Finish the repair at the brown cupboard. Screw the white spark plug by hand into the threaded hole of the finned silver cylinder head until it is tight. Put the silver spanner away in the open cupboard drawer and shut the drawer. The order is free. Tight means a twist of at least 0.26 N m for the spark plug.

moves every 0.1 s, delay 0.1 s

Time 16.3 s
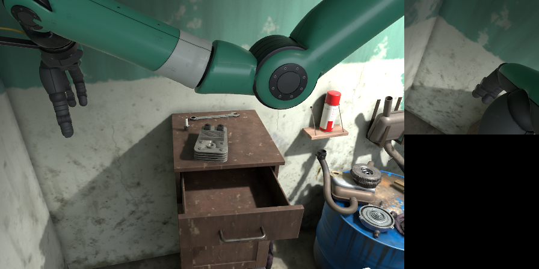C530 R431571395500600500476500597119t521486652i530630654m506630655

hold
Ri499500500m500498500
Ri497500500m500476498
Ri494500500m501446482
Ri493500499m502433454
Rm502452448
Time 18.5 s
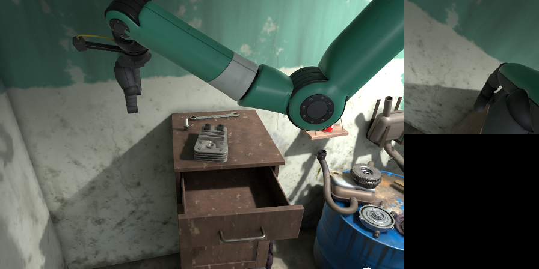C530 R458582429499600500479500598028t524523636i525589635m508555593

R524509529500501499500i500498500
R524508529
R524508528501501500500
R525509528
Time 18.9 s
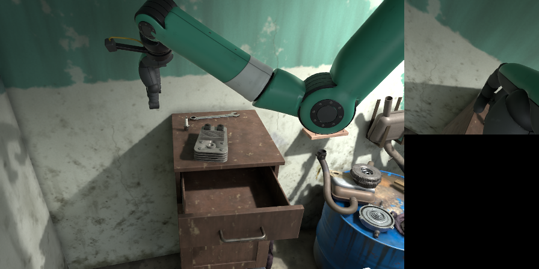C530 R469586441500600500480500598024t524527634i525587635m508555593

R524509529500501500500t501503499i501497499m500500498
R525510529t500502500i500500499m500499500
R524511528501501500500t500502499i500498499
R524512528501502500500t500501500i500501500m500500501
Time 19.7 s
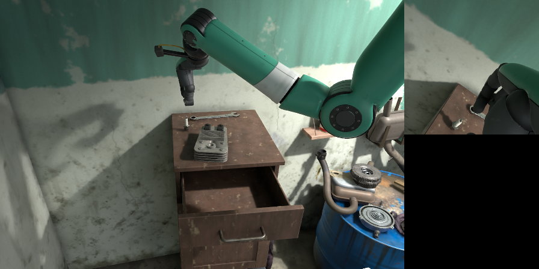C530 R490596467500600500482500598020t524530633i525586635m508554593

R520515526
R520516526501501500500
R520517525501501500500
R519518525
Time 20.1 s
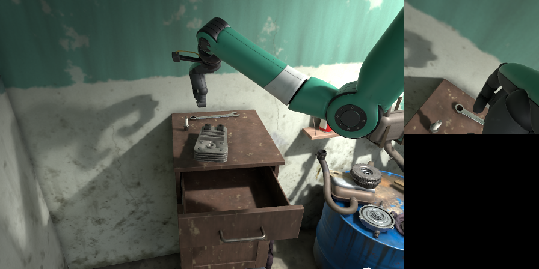C530 R499604479500600499484500599020t524530633i525586635m508554593

R519518525501501500500
R519519525
R519518525500501500500
R519518525500501500500
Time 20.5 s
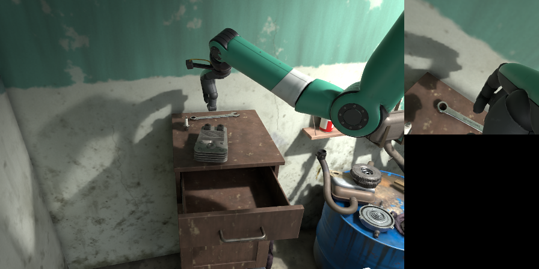C530 R509613491500600499485501599020t524530633i525586635m508554593

R514513519
hold
hold
hold
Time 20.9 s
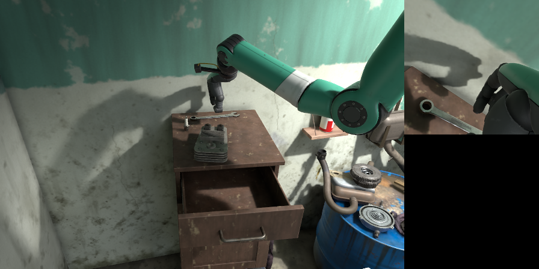C530 R511615495500600500486500599020t524530633i525586635m508554593

R500502501i500499500
R500510504t500501500
R499518508t500503499i500497499m500500497
R499521509t500501500i500499500m500499500
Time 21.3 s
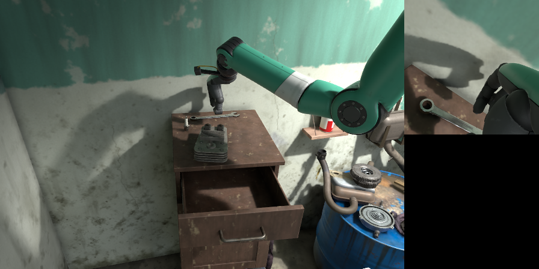C530 R511620497500600500486500599019t524531633i525585635m508555592

R499519508t500502499i500497499m500500499
R499514505t500499500i500499500m500500501
R500510502t500500501i500500501m500500501
R500508500i500501501m500500501
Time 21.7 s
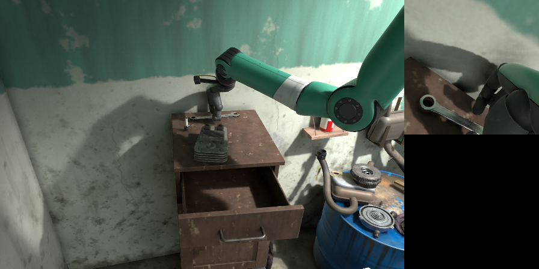C530 R511626499500600500486500599017t524532633i526583635m508554592

R500508499
R500505499i500501500
hold
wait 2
R500503499t500503500i500499501
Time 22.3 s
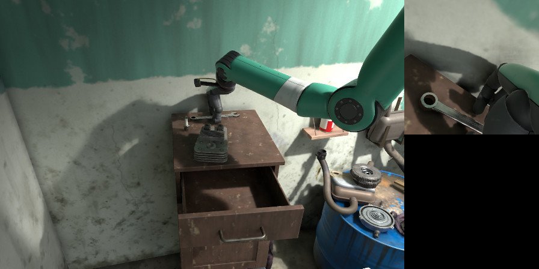C530 R510628499500600500486500599017t524532633i526584634m508554593

Rt500505500i500496501
hold
Ri500496501
Rt500502500i500496501
Ri500496501
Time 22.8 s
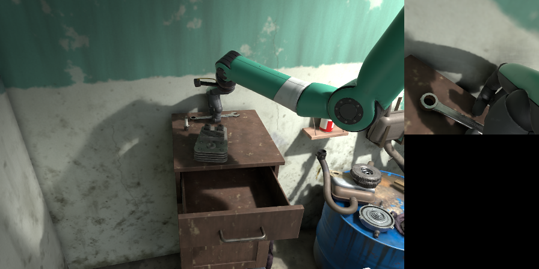C530 R510628499499600500486500599010t524537633i526580634m508554593

Rt500502500i500496501
Rt500502500i500496501
Rt500503500i500496501
Rt500503500i500496501
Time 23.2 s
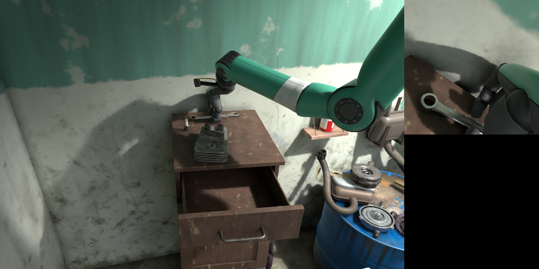C530 R510628499499600500486500599005t524539633i527575635m508554593

Rt500504500i500496501
Rt500501500i500496501
Rt500500499i500499500
Rt500502498i500498499m500500497
R501503498m500499496
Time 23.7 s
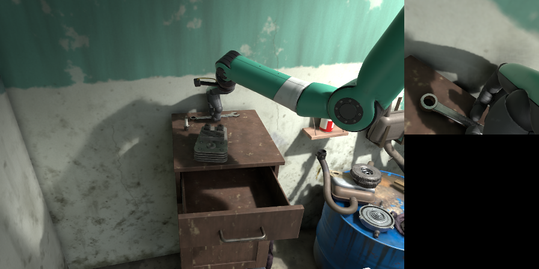C530 R510628499499600500486500599002t524540633i527571635m508554592

R501499499t500504499i500497500
R501495499m500500496
R500492499m500500496
R499490500t501504499i501496498m500500496
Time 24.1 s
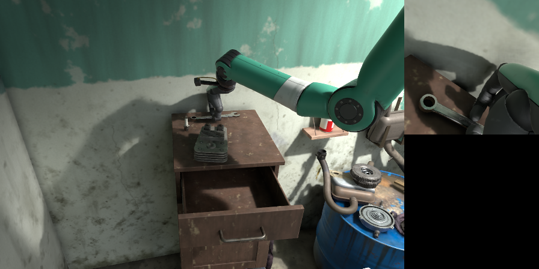C530 R511626499500600500486500599000t524542633i527571636m509554587

R500490500m500500496
R500487500
R500477500500499500500m500501497
R500467500500498500500
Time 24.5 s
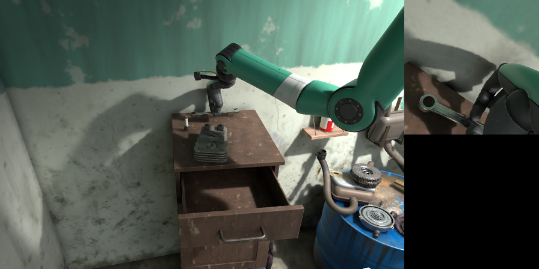C530 R511619499500600500485500599000t524542633i527571636m509554583

R500463501500497500500
R500463501500497499500
R500462500499497499500
R500465500499497500500
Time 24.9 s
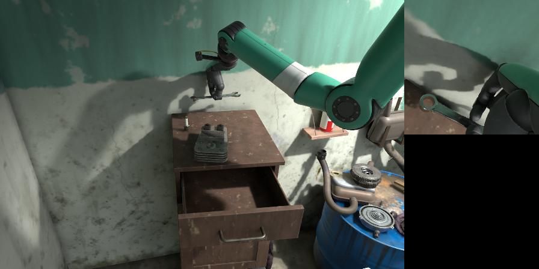C530 R511603499500600500480500598000t524542633i527571636m509555581

R500479500500498500500
R500493500
hold
hold
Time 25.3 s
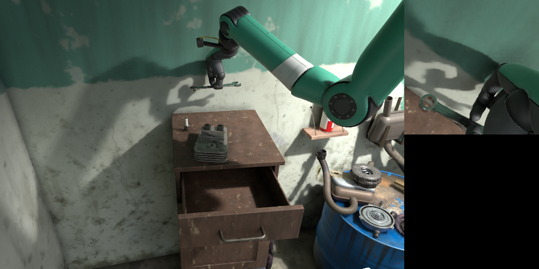C530 R511597499500600500479500598000t524542633i527571636m509555581

R502500477500497500500
R505500453500494500500
R506499444500492500500
R506500446499492500500
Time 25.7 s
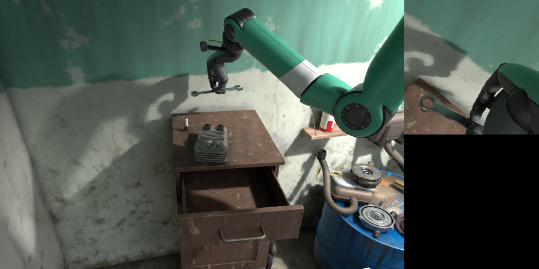C530 R512597483500600501471499596000t524542633i527571636m509555581

R506501445499493500500
R506502445499493500500
R506503445499492499500
R506505445499492499500
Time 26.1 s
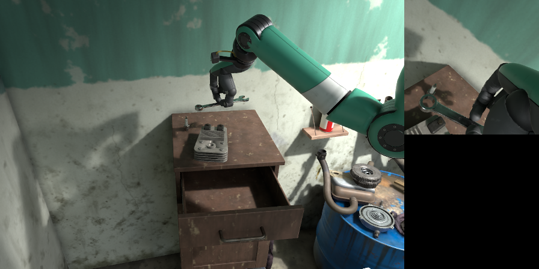C530 R515598458500600501461499592000t524542633i527571636m509555581

R505506446499493500500
R505507446499493500500
R506509446499493500500
R506511446499493500500
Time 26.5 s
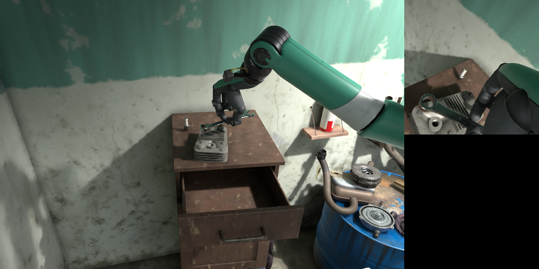C530 R518601434500600501451499587000t524542633i527571636m509555581

R506511446499493500500
R505513448499494500500
R504523454499494500500
R503534464499495500500
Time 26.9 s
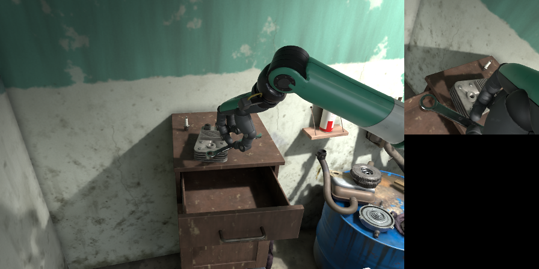C530 R520609412500600501443499582000t524542633i527571636m509555581

R503545479
R501552493
R500555499
R500555500
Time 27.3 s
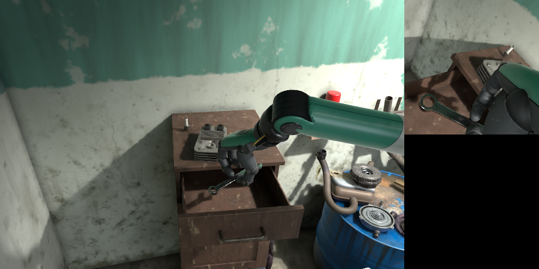C530 R521630407501600501441500581000t524542633i527571636m509555581

R500553500
R500549500
R501534500
R500519500
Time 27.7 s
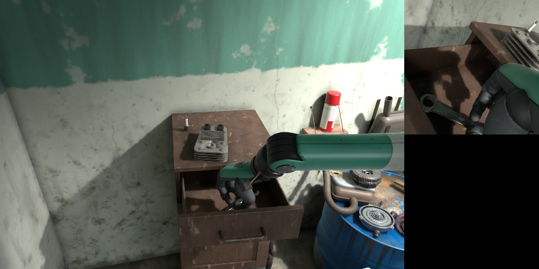C530 R521651407501600500441500581000t524542633i527570636m509555581

R500512500
R500511500
R500506500
R500503500
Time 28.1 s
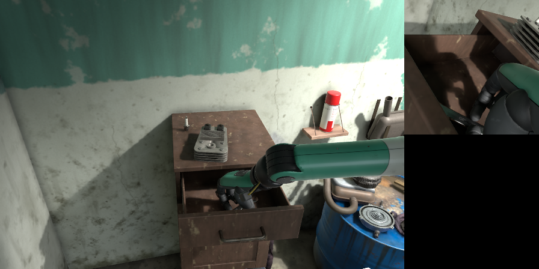C530 R521655407500600500441500581000t524542633i527571635m509555581

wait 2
Rt500502500i500498499
R500502500t500501500i500499500
Rt500499500i500501500
Rt500498500i500502500
R501501500t500497500i500503500
Rt500496500i499504500
Rt500491502i498512500m500500504
R500497500t501490502i498517500m500500507
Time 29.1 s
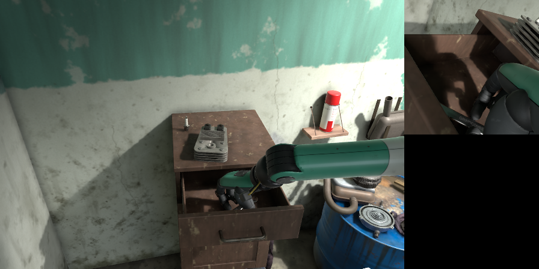C530 R521655407500600500441500581006t524538633i527574635m509555581

R500479498t501494501i498516500m500500508
R500459496500501500500t500498499i499506500m500500507
R501451494500503500500i500498500
R501451490500504500500m500500503
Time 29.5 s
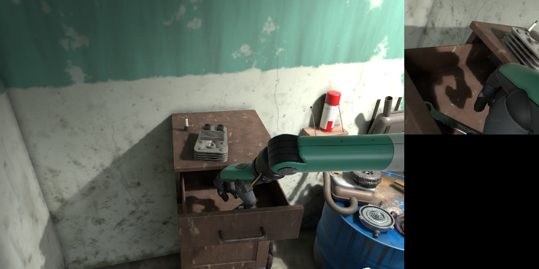C530 R521643406500600501442499582021t524530634i525590635m509554591

R502454482501504501500i500497500
R504459474504503502500
R505473465506503503500i500499500
R506487459508503504500
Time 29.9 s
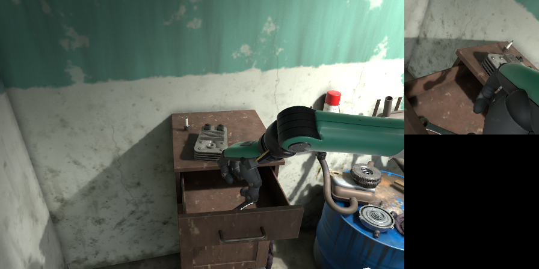C530 R522624396496600505447494585020t524530633i525586635m509554593

R507494457509502505500
R506498456509502505500
R506502455510502505500
R507504452511502505500
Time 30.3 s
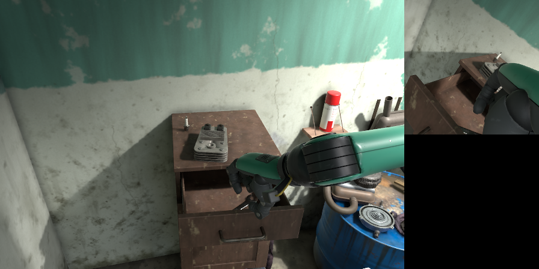C530 R525621378488597520452477584019t524530633i525586635m509554593

R508509451510502505500
R506522456508502505500
R504535467507501503500
R503544481504501501500
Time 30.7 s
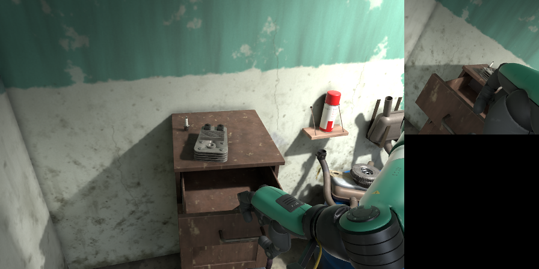C530 R528628359480591535457459581019t524530633i525586635m509554593

R501549492
R500551498
R500546503
R499532513
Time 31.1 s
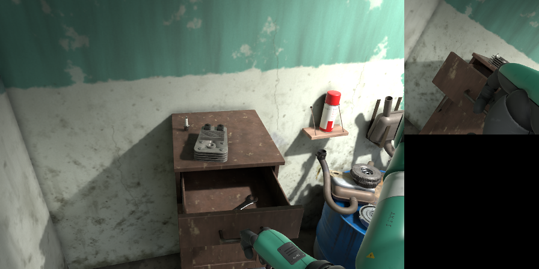C530 R528650356480590538458457580019t524530633i525586635m509554593

R499518518
R500507511
R500501503
hold
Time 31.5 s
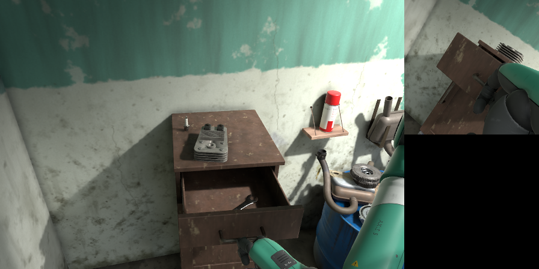C530 R528657361480591537458458580019t524530633i525586635m509554593

hold
R499499508
R498500518
R497500529
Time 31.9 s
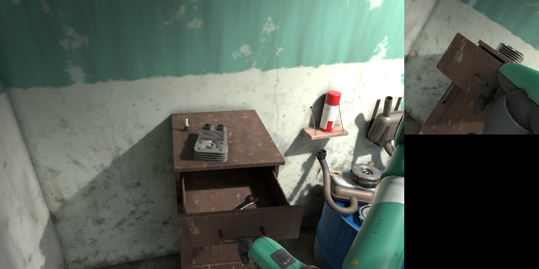C530 R527657365481591537457458580019t524530633i525585635m509554593

R496500537
R496500542
R496499544
R496499544i500501500
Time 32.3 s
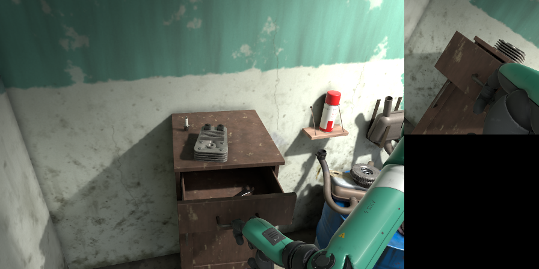C530 R525657380481591537457459580019t524530633i525585635m509554593

R496500543
R497500540
R497499535i500501501
R497499526
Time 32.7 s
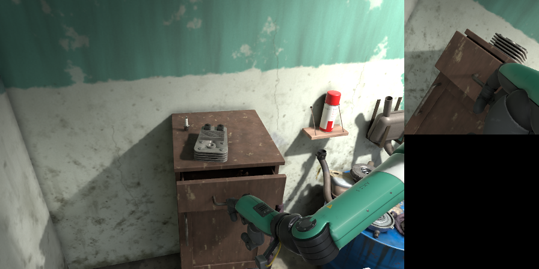C530 R524657399481591537457459580019t524530633i525585635m509554593

R498500517
R499500513
R499500512
R499499507
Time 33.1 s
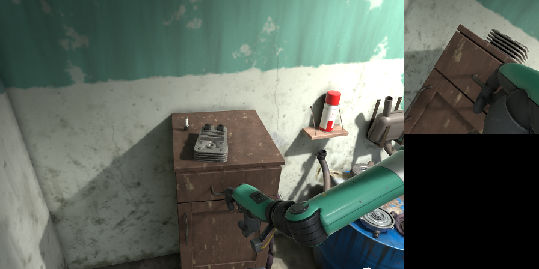C530 R523657407481591537457458580019t524530633i526586636m509554593

Ri499501499
R500500502i499503500
hold
Ri499504501
R500500504i499505501
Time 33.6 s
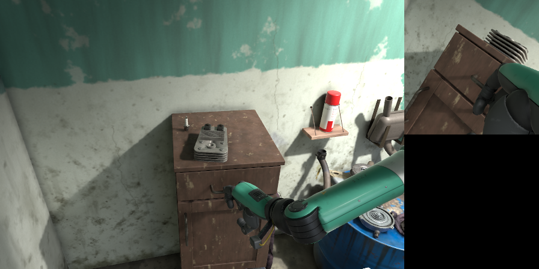C530 R523657407480590538457457579018t524530633i526583634m509554593

R500500506
Ri498507501
Ri498509502
Ri497510502
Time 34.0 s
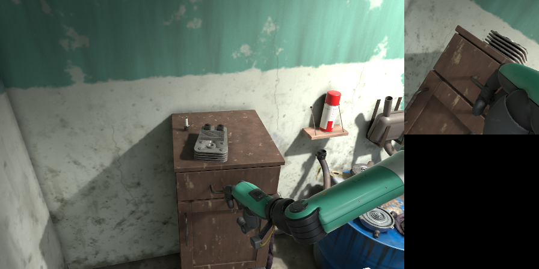C530 R522657408480590539457456579017t524530633i526581634m509554593

Ri497511502
R501499502t500499500i497514502
R502487490t500493501i496521503
R502473478t498488510i494529511
R502464478t497490509i496518510
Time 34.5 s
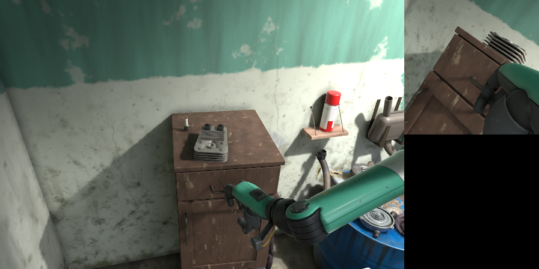C530 R523653405480590539457456579029t524527634i524597637m509554593

R501459485t498495506i499500506
R501456492t498498502i501490501
R500454497i501490499
R500454498t501499501
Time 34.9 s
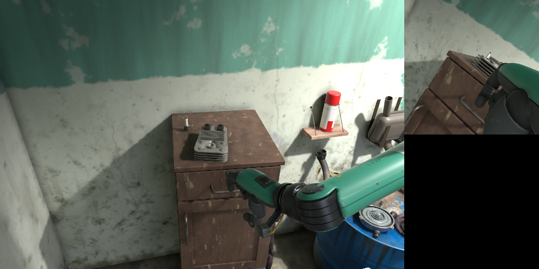C530 R524634399480591537457458580039t521519643i522601645m509554593

R499457498500500500500
R499473499
hold
hold
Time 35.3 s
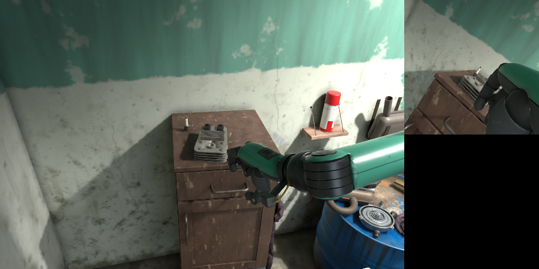C530 R524620399480591537457458580038t522518643i522599644m509554593

hold
hold
Rt501497503i500504504
Rt503488508i499514509
Rt496478509i499520509
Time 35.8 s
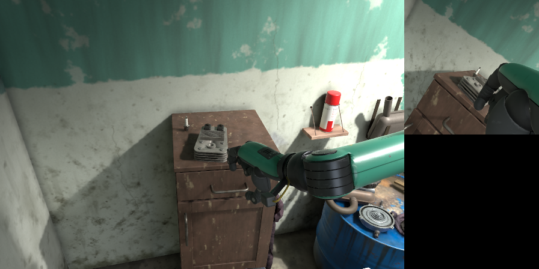C530 R524620399480591537457458580046t523513647i522605649m509554593

Rt498475505i500521504
Rt497481501i501512501
Rt503491500i500509499
Rt501496499
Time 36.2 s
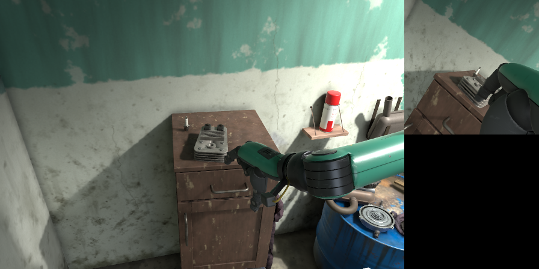C530 R524620399480591537457458580083t521487652i522627654m509554593

hold
R499498502500499500500t499504501i500497501
R494488514499493498500t500510502i500492501
R488477526498487495500t500515502i500488501
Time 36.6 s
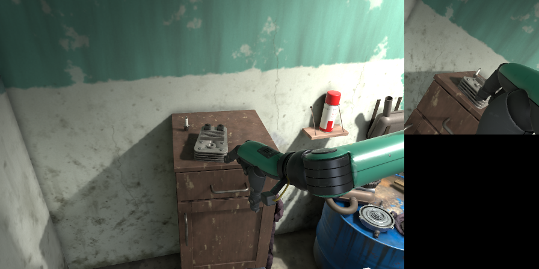C530 R522617403480592535450460577075t522492653i521621655m509554593

R486472531498485495500i500488500
R485472532498484496500t500507500i500489500
R485473533498484496500i500489500
R484474533498484496500t500502498i500489500
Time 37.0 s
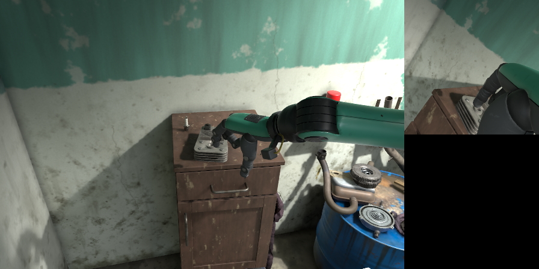C530 R516607415481594527433467566058t522503654i521608655m509554593

R484477535498484496500t500508499i500489500
R483481537498483496500t499511500i500489500
R482487537498482495500t500511500i501488500
R482492537498482495500t500511500i500495500
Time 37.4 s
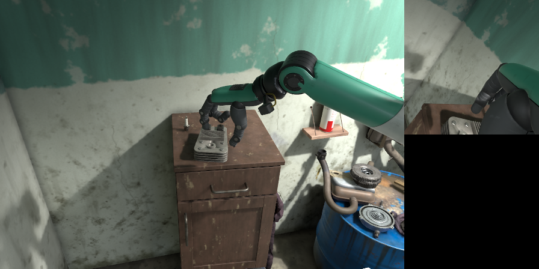C530 R508599430482597518415475547041t521513653i522594655m509554593

R482496536498482495500t500510500i500495500
R483499535498482495500t500510500i500497500
R482501536498483494500t500501500i500496500
R482502536498483494500t501511498i502486497m500500498
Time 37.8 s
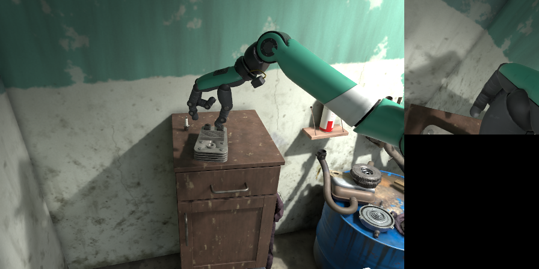C530 R500598446486598511404484523028t521523653i522589655m509554593

R482503536498482494500t500503500i500499500m500500501
R482504536498482494500t500501500i500502500m500500501
R482505536497483495500t499500501i499507501m500500501
R483506535497483495500
